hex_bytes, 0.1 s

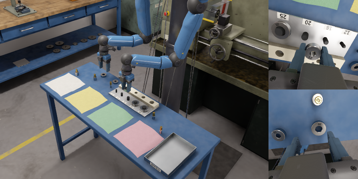R -192 1062 1693, 0 100 0, -75 0 66, 64. L -24 1053 1432, 0 100 0, -75 0 66, 35. Base. Camera 1141, 2 59 80, 100 -3 0

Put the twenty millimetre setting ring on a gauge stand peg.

7F582D8638008008005238188F4802800800800FFF800800800
